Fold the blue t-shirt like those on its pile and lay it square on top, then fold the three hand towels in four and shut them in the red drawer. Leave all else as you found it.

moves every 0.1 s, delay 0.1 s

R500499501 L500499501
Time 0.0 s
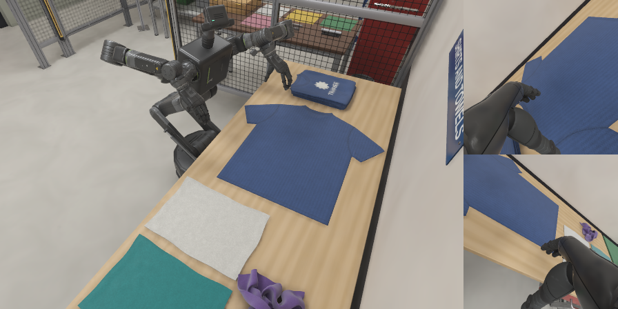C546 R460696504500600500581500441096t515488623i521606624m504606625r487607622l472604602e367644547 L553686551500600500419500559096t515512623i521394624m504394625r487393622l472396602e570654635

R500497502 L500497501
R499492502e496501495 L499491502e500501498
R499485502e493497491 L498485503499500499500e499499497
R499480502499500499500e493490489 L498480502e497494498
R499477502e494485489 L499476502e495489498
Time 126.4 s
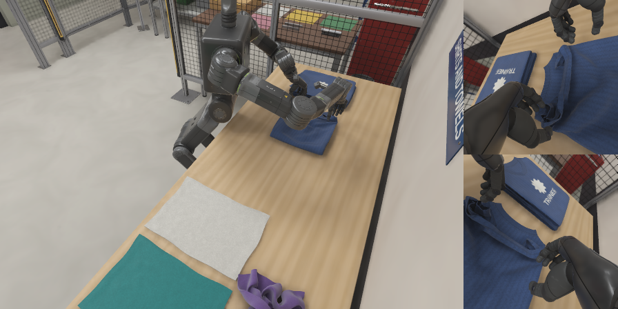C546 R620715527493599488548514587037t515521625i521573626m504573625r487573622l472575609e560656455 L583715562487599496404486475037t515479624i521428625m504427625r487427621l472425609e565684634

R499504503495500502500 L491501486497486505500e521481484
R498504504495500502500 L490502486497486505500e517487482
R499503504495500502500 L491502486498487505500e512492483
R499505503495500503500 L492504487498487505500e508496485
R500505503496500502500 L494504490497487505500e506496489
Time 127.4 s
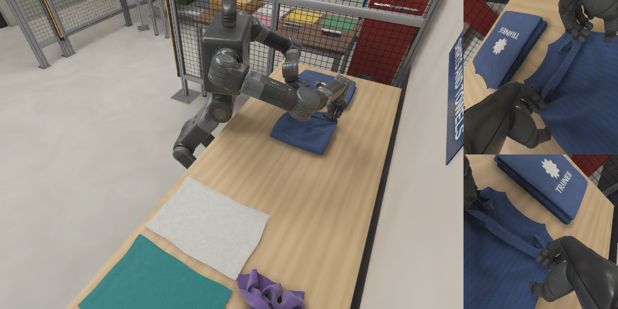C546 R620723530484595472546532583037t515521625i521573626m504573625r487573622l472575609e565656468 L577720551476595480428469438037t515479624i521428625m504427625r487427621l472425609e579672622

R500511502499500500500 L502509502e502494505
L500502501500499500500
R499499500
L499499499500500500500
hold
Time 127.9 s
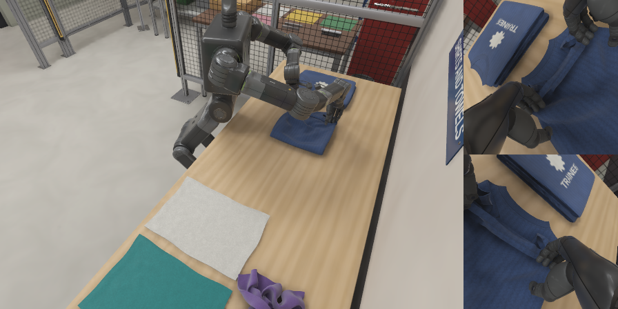C546 R621728531483594470545534582037t515521625i521573625m504573625r487573622l472575609e566658471 L578724552475594477431466436037t515479624i521428625m504427625r487427621l472425609e579670624

hold
hold
R500499502 L501499502
R502499505 L502499505
R503499507 L503499507
R503499507 L504500507
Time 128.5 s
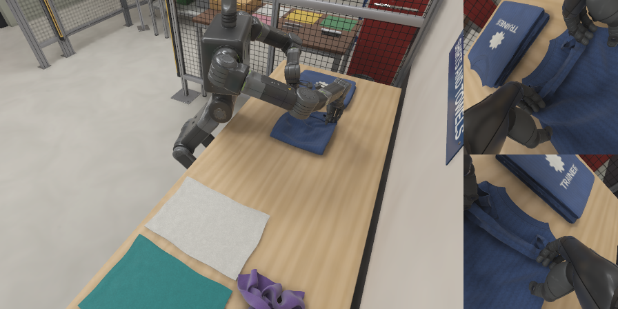C546 R621728532483594470545534582037t515521625i521573625m504573625r487573622l472575609e566658472 L579725553475594477431466436037t515479624i521428625m504427625r487427621l472425609e579670625

R503499507 L504500508
R503499507 L504500508
R503500507 L504501508499500500500
R503500507 L505501508
R504500507 L504501509
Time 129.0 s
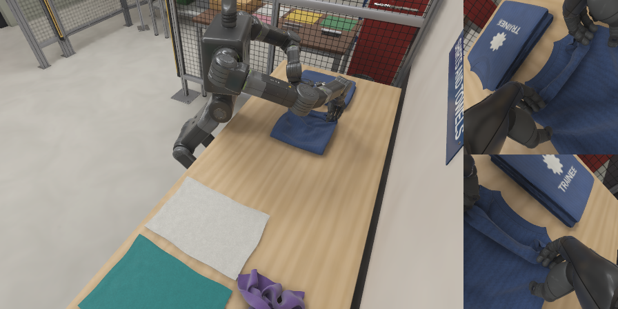C546 R624728536483594470545534582037t515521625i521573625m504573625r487573622l472575609e567658478 L581725558475594476431466437037t515479624i521428625m504427625r487427621l472425609e578669630

R503500508 L504501509
R503500507501500499500 L504502508
R503500507502500498500 L504502508501500499500
R503501506502500498500 L504503508
R503502505502500499500 L503503508501500499500
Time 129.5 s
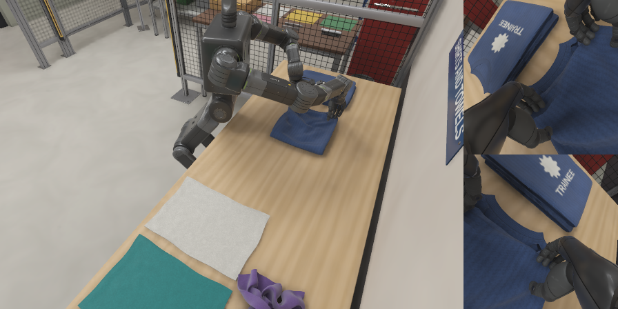C546 R626729541485595472546532583037t515521625i521573625m504573625r487573622l472575609e567659483 L584727563476594477431466436037t515479624i521428625m504427625r487427621l472425609e576668635

R503502506503500499500 L503503507502500499500
R502502506503500498500 L503504507
R501503505502500497500 L503504506502500498500
R501502505502500496500e499499498 L502504506502500497500
R501502504502500495500 L501503505502500497500
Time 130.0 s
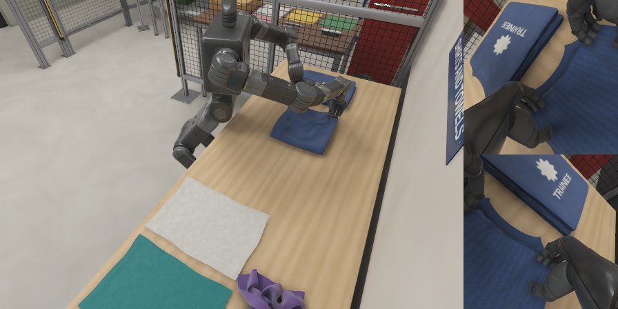C546 R628731544488596476547527584037t515521625i521572625m504572625r487573622l472575609e567661485 L586729567478595480430470435037t515479624i521428625m504427625r487427621l472425609e575667638

R501501503502500495500 L501503504502500497500
R499501502501500496500 L500502502502500498500
hold
hold
R500499499
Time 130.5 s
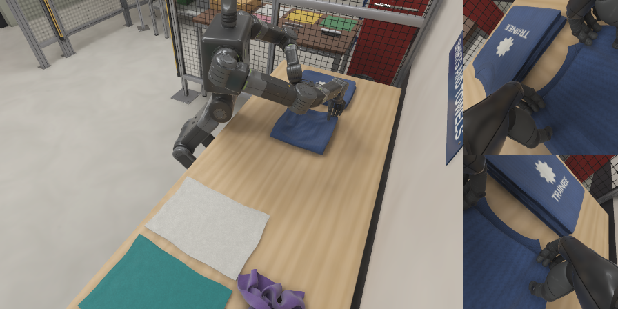C546 R628732546494597477549523584036t515521625i521572625m504572625r487573622l472575609e567661483 L587731569481597482429474435036t515479624i521428625m504427625r487427621l472425609e574668638

hold
hold
hold
R500495499502499500500t500498500i500503500m500503501r500503500l501502500 L499495500501498499500t500503500i500496500m500497500r500496500l500496500
R502491499503499500500t500493500i500510500m500509501r500508500l501507500 L498491502502497498500t500509500i500491500m500491500r500491500l501493500
R503490498504499500500t500492500i500511500m500509500r500509500 L497490502503496497500e504496497
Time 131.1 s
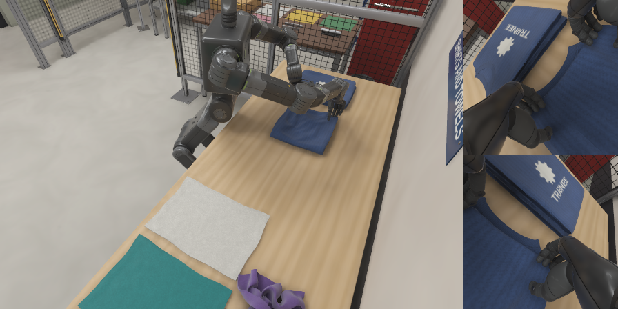C546 R629731546494597478548522585037t515520625i521573625m504573625r487573622l472576609e567661483 L587730569481597482429474434037t515479624i521427625m504427625r487426621l472424609e574668638

R503493498504498499500i500506500l500506500 L497493502503496497500l500495500
R502496498505498499500 L497496502504496497500t500502500
R502498498505499499500 L497498502504496496500
R502499497505499499500 L497500502504496496500
R502500498505498499500 L497501502504496497500
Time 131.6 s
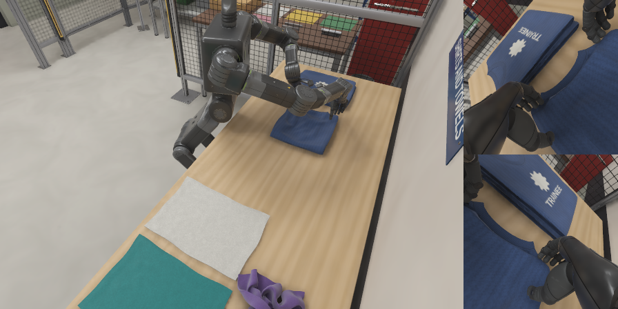C546 R631729545495599486546515588054t515513625i521582625m504582625r487582622l473584609e566661480 L586728571488598487433483427054t515488624i521419625m504418625r487418621l473417609e576667636

R502501498505498500500 L498502501504496497500
R501502499504499500500 L498503501504497497500
R499506499503499499500 L498506500503498498500
R498508499 L499508500
R499506499 L499506500
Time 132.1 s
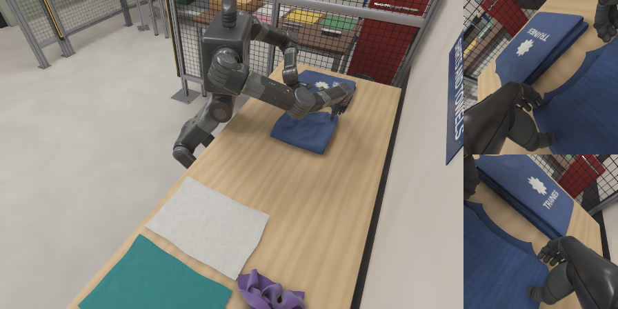C546 R632730545497600494544507590054t515513625i521582625m504582625r487582622l473584609e565664480 L586730572494600493437491423054t515488624i521419625m504418625r487418621l473417609e576670632

hold
hold
L499499499
hold
R499500499 L499500499
R499502499 L499502499
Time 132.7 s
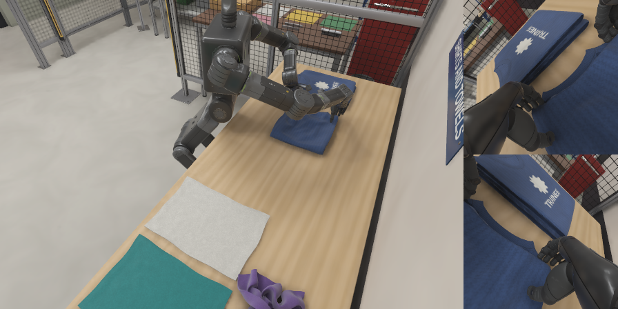C546 R632732545497600494543507590054t515513625i521582625m504582625r487582622l473584609e565666480 L586732572494600493437491423054t515488624i521419625m504418625r487418621l473417609e576671632

R498503500 L499503499
R498503499 L499502499
R499503499 L499502499
R499503499 L498502499
R498502499 L498503499
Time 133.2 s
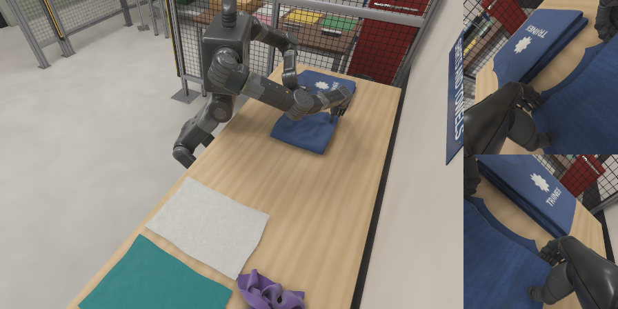C546 R632734545497600494543507590054t515513625i521582625m504582625r487582622l473584609e564666481 L586733572494600493437491423054t515488624i521419625m504418625r487418621l473417609e575672632

R498503499 L499503499
R499503499t501499499 L499502499
R499502499 Lm499500501
L499501499
R499503499 L499502499
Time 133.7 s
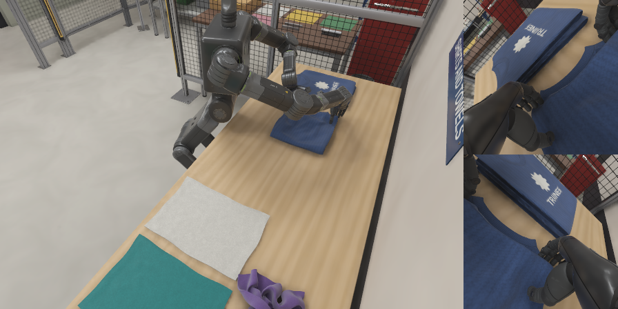C546 R632735545497600494543507590054t514512624i521581625m504582625r487582622l473584609e564667481 L586734572494600493437491423054t515488624i521419625m504419625r487418621l473417609e575672631

Li500500501
hold
Lm500499501
Rt502501501
hold
Li500499500
Rt501503500i500497500m500497500r500497500l500498500 Lt500497501i500502500m500502501r500503500l500503500
R498503498498500501500t500505500i500495500m500495500r500495500l500495500 L497502499t500495500i500505499m500505500r500505500l500505500
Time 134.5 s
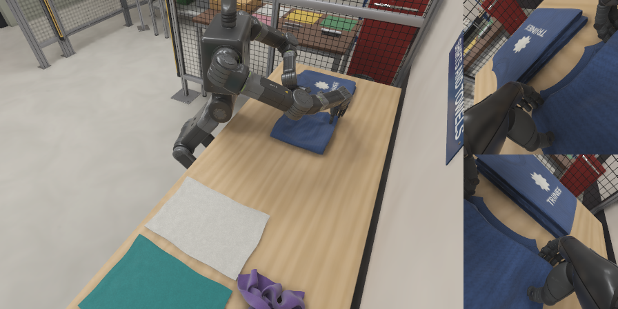C546 R632735545497600494543507590054t515512624i521581625m504582625r487582622l473584609e564667482 L586734572495600494437492423054t515488624i521419626m504419625r487418621l473417609e575672631

R497503497496500502500r500495500 L497502498l500505500
R497502496t500505500i500495500m500495500r500495500l500496500 L497502497498500501500t500495500i500505500m500505500r500505500l500505500
R497503495498500501500i500495500m500495500r500495500l500495500 L497501496t500496500i500504500m500504500r500505500l500505500
R497503495498500501500t501504500i500495500m500495500r500495500 L496501496498500501500t500496500i500505500m500504500l500505500
R497503495497500502500t501504500i500495500m500495500r500495500l500495500 L496502496498500502500t500495500i500505500m500504501r500504500l500505500
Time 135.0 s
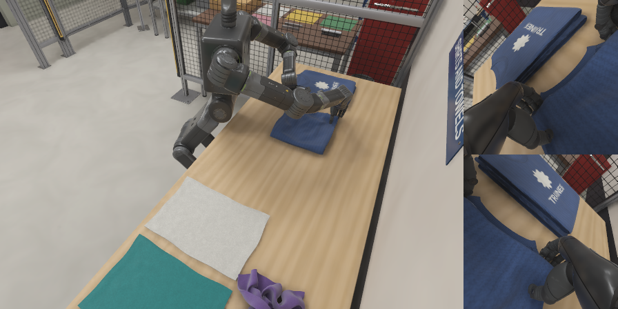C546 R632735544495599490543511590044t514516624i521576625m504574625r487574622l472576609e565666482 L585735571494600492437490423042t515483625i521425625m504426625r487426621l472425609e575673631

R497503495497500502500t501505500i500495500m500495500r500495500l500495500 L497501497498500502500t500495500i500505500m500504501r500504500l500505500
R497503495497500501500i500495500m500495500r500495500l500495500 L497501497498500502500t500495500i500505500m500504501r500504500l500505500
R497503495497500501500t500505500i500495500m500495500r500495500l500495500 L496502497498500502500t500495500i500505500m500504500r500504500l500505500
R497503494496500502500t500505500i500496500m500495500r500495500l500495500 L496502496497500502500t500494500i500505500m500505500r500504500l500505500
R497503494496500502500t500505500i500496500m500495500r500495500l500495500 L496501496497500502500t500494500i500506500r500504500l500505500
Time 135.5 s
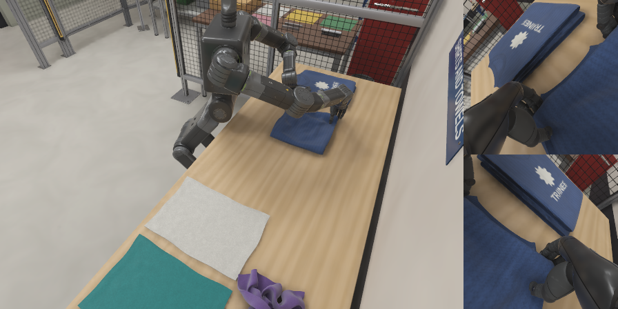C546 R631735543493599486543515589032t514521624i521569625m504567625r487566622l472569609e565665483 L584735569491599489438486423032t515478625i521431626m504431625r487432621l472433609e575673632

R498503494496500501500t501505500i500496500m500495500r500495500l500495500 L496502497497500503500t500493500i500506500m500504501r500504500l500505500
R498503495496500501500t501506500m500494500r500495500l500495500 L496502497497500503500t500493499i500507499m500504500r500504500l500505500
R497503495496500502500t500506500i500496501m500494500r500495500l500495500 L496502497t500492499i500508499m500505500r500504500l500505500
Rt500506499i500496500m500494499r500494500l500494500 L497502497498500502500t500492499m500505500r500504500l500505500
Rt500507499i500495500m500493499r500494500l500494500 L498501498499500501500t500498499i500502499m500504500r500504500l500505500
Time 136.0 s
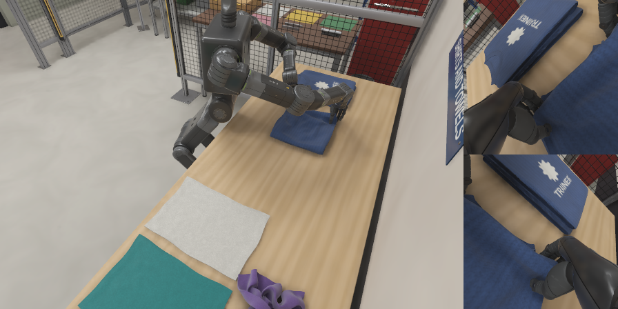C546 R630735541490598481542522588021t515526625i521564626m504561626r487559622l472561609e566664485 L583734568488598485438480424022t515473625i521436626m504437625r488438621l472440609e574673633

Rt500507500i500494500m500493499r500494500l500494500 L498502499m500505500r500504500l500505500
R499502497t500502500r500494500l501494500 Lm500505500r500504500l501505500
Ri500494500m500493499r500494500l501494500 Li500501500m500505500r500504500l501505500
R499503497i500493500m500492499r500495500l501495500 Li500499500m500503500r500505500l500505500
Ri500492499 Lt501481495i500507498m500504498r500501500l500494500
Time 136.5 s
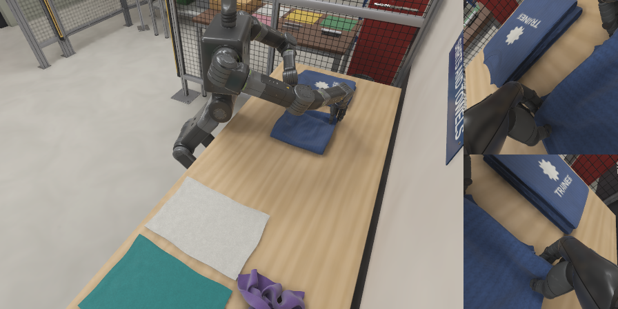C546 R630735541490598480542522588017t515525625i521559626m504556627r487550622l473551610e566664485 L583735568487598484439480424021t515475625i521437625m504441626r487444621l473448609e574673633

Ri500492499m500492498 Lt503465487i499516494m500508496l500493500
R498503496i500491498m500492498 L498502499t505456478i499522491m501511494
Rt500509499i500495499m500496498 Lt505464481i499520492m501510495l500499500
R499503497t502527493i499489495m500492495 Li499521492r500501500
Rt504543484i498481491m501488493 Lt505466481m500511495l500502500
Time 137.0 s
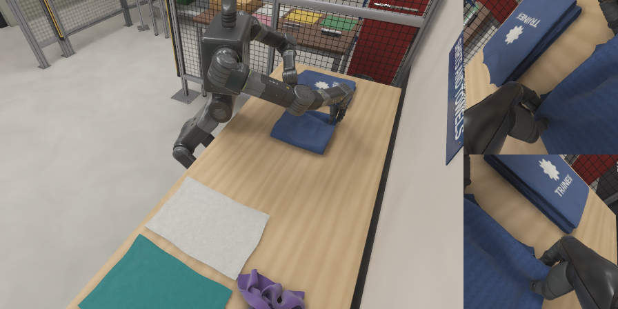C546 R630735541490597480542522588014t515523626i521553626m504552627r487547622l473549609e566664485 L583735568487598484438479424006t516462622i521439624m504444624r487444621l472443609e574673633

Rt506551474i497475486m502484491 Lt505465481i499523491m500512495r500502500l500502500
Rt506548475i498476487 Lr500502500
Ri497475487 Lt505465481i501523490m502513495r500503500l500502500
Ri497474487m503484491 Lt505465481i502524490
Rt506546476m503483491 Lt504464480m501513494r500502500l500502500
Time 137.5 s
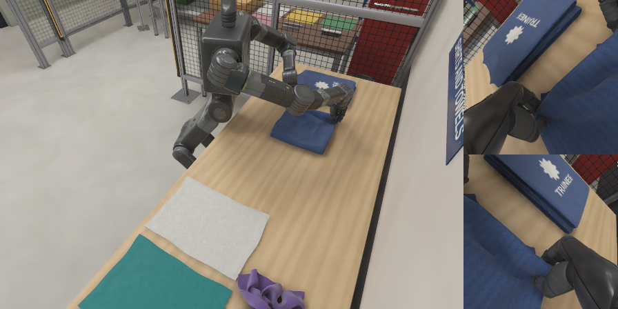C546 R630735541490597480542523588005t515531624i521552626m502551627r487547622l473549609e566664485 L583735568487598484438479424004t517461622i519440625m504444625r487447622l472445609e574673633

Ri497473486 Lt503464480m500514494r500502500
Li495524489m500515493l500502500
Rt506546476 Lt502463479r500502500
Li495525489
hold
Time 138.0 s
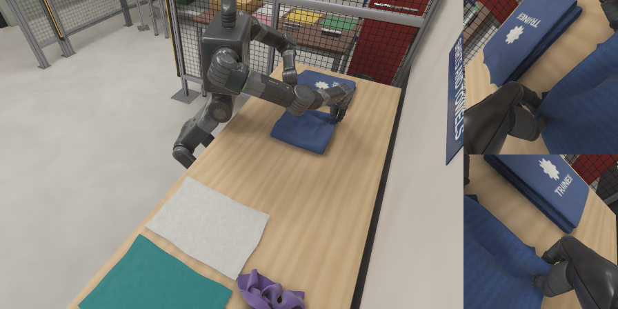C546 R630735541490597480542522588005t516532624i521552626m504551627r487547622l473549609e566664485 L583735568487598484439479424003t518461622i521440625m504446625r487450622l472448609e574673633

Lm501514493
Ri496472485 Li500526488r500501500l501501500
R499503498 L499501500
R498498498501500499500 L499497499501500500500t503463479
R498493497t505546475 L499492498502500499500
R498489497502501499500 L498488497
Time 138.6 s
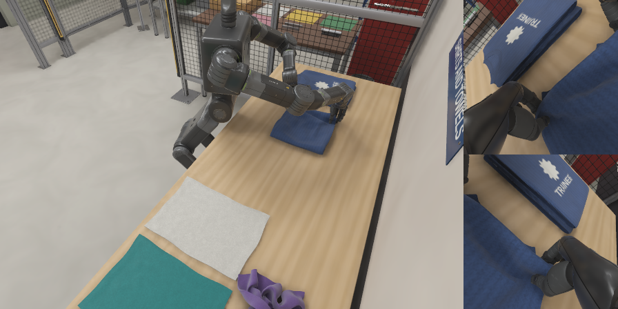C546 R630734541490598480542522588004t516532625i522552626m504552628r487547622l473549609e566664484 L583734568487598484438480424002t519460622i519440626m506446625r487451622l473449609e574673633

R498485497503501499500 L498485497502500499500
R498483497503500498500 L497484497502500499500i500526488m499514493
R498482496503500498500 L498483497503500498500e509490492
R497482497503500499500 L498483497e513483491
R498482497503500499500 L498483497502500498500i498527488r500501500e514480491
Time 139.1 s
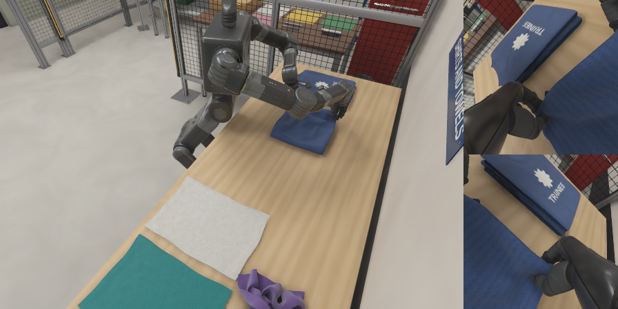C546 R629728540493599485543517588004t516533624i522552626m504552628r487547622l473549609e565662476 L582727567490599488438484423001t520459623i521440626m506446626r487451622l473449609e576671630

R498483497502500499500 L498483497502500498500e511484491
R498482497502500499500 L498483497503500499500l500501500e511483490
R497483497503500499500 L497484497503500499500t501463478m498515493e511481490
R498484497503500498500 L498485497e511478490
R498486498 L498486497502500499500e510480491
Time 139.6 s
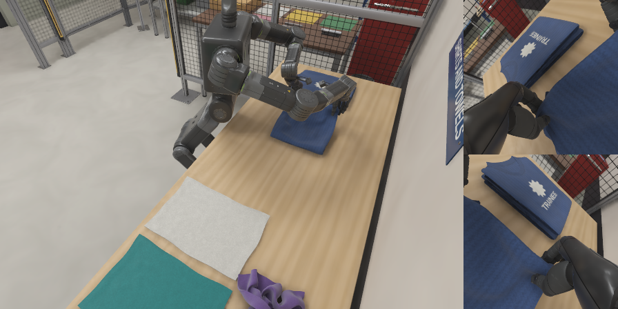C546 R629719538495599489544512589004t516533624i522552626m504552628r487547622l473549609e565659470 L582719566493599492437489423001t520459623i521440626m507446626r487452622l473450609e583661625

R498488498502500499500 L498488498e507485492
R498492499 L498492499501500499500i498527488r500501500l500501500e504491496
hold
R499498500 L499499500t501462477
Li498527487
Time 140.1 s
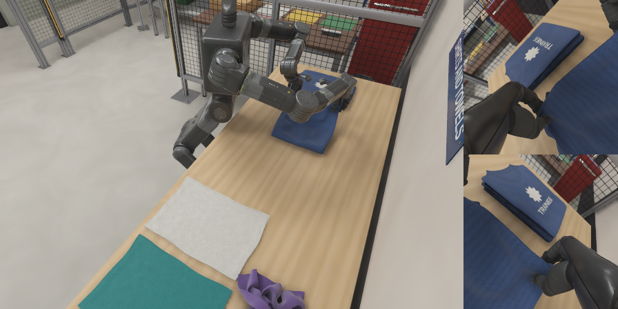C546 R628714538496600492544509589004t516533624i522552626m504552628r487547622l473549609e565658467 L581714565494600494437491423001t521460623i521441626m509447626r487453622l473451609e586654622

Lm496515492
hold
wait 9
R500490497500502500500 L500490499500501500500e502492499
R500482494500504500500 L502481499500503499500e505479499
R501476492501505499500 L504477499501505499500e507469499
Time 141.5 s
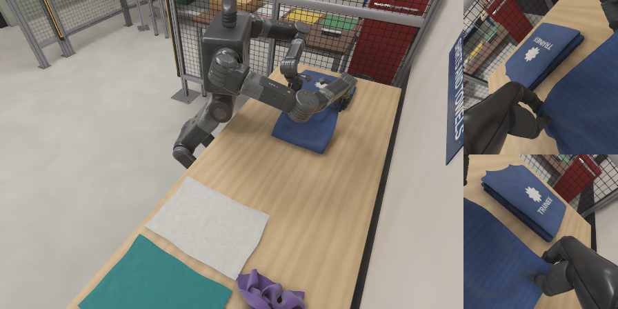C546 R628713538496600492545509589004t516533624i522552626m504552628r487547622l473549609e565657466 L581713565494600494436491423000t521460623i521442626m509447626r487453622l473451609e586653622

R500475492501505499500 L504476499501505500500e506466500
R501473491501506500500 L505474499501505500500e504466500
R500473492501506500500 L506472499501506499500e502466500
R500473491500506500500 L507472500501506499500e500463501
R500472491500506500500e501492496 L508472500500506499500e498462503
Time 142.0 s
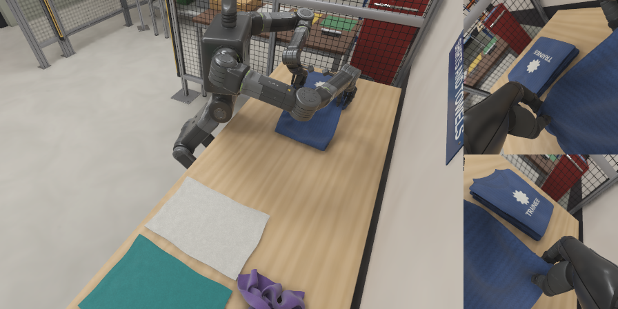C546 R629700533496600494554507584004t515533624i522552626m504552628r487547622l473549609e564651461 L585700565495600495429493430000t521460623i521442626m509447626r487453622l473451609e589636622

R501471489501507499500e498483489 L509472499500506499500e494460504
R500472489501507499500e498481488 L509472499501507499500e493457503
R501471489501509499500 L510472499501509499500e490456505
R500472489501511499500 L512472500501510499500e488464509
R500473489501511499500 L513473501501511499500e489478513
